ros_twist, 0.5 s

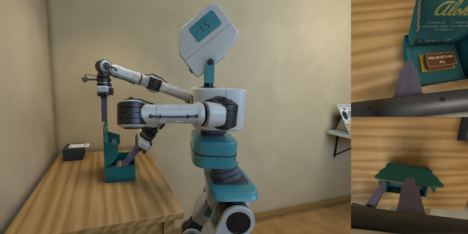R 567 -67 288, 1 0 -100, 22 -97 0, 0. L 445 16 91, 58 -7 -81, 21 -95 23, 0. Base. Camera 211 947 468, 0 -99 -16, -100 -1 2

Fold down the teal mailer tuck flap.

right_twist: {linear: {x: -0.120, y: -0.028, z: -0.031}, angular: {x: 0.06, y: -0.23, z: 0.00}}
right_gripper: {position: 0.000}
left_twist: {linear: {x: 0.000, y: 0.000, z: 0.000}, angular: {x: 0.00, y: 0.00, z: 0.00}}
left_gripper: {position: 0.000}
cmd_vel: {linear: {x: 0.000, y: 0.000}, angular: {z: 0.000}}
